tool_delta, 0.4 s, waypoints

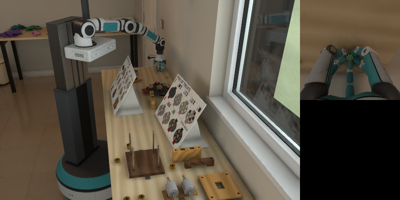R 82 911 2365, 0 100 0, 64 0 76, 20, tips 0 -19 144, 16 -6 144, 10 14 144, -10 14 144, -17 -6 144. Base. Camera 1773, 0 46 89, 100 0 0

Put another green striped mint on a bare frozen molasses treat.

R499498489500500500497t500501500i497501499m499498499r501498500l503501499 B500500500
